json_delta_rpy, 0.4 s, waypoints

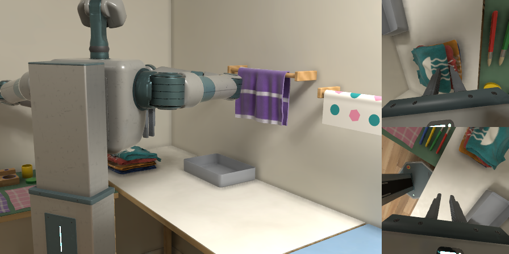R 420 25 236, -1 0 -100, 98 -19 -1, 28. L 558 286 99, 44 -25 -86, -75 43 -50, 30. Base. Camera -1135 -836 631, 90 39 -20, 39 -92 1

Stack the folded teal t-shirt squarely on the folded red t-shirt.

{"right": {"position": {"x": -0.2, "y": 0.1, "z": 0.1}}, "left": {"position": {"x": 3.9, "y": -1.9, "z": -2.3}, "rotation": {"roll": -0.3, "pitch": 0.0, "yaw": 0.0}, "grip": 0.12}}
